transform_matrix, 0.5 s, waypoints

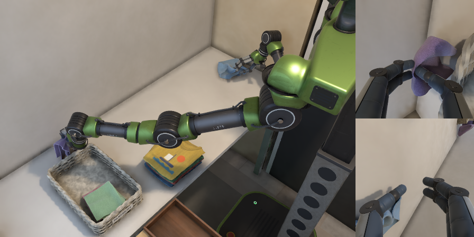R 510 -349 948, 51 60 -62, 27 57 78, 30, tips 0 -24 146, 12 23 147, -12 22 147. L 815 544 963, 83 -5 -56, -56 4 -83, 1, tips 0 9 142, 12 -8 144, -12 -9 145. Base. Camera -140 978 2050, 44 -54 -72, -77 -64 1
right matrix: -0.818 0.265 0.511 0.510 0.560 0.573 0.599 -0.349 -0.134 0.776 -0.617 0.948; gripper: 0.030; thumb: 0.000 -0.024 0.146; index: 0.012 0.023 0.147; middle: -0.012 0.022 0.147
left matrix: -0.065 -0.559 0.827 0.815 -0.998 0.038 -0.053 0.544 -0.002 -0.829 -0.560 0.963; gripper: 0.001; thumb: 0.000 0.009 0.142; index: 0.012 -0.008 0.144; middle: -0.012 -0.009 0.145
base: 0.000 0.000 0.000

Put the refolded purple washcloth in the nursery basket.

right matrix: -0.818 0.265 0.511 0.510 0.560 0.572 0.599 -0.349 -0.133 0.776 -0.617 0.948
left matrix: -0.065 -0.532 0.844 0.814 -0.998 0.039 -0.052 0.565 -0.005 -0.846 -0.534 0.963; gripper: 0.000; thumb: 0.000 -0.014 0.128; index: 0.012 0.010 0.135; middle: -0.012 0.010 0.135
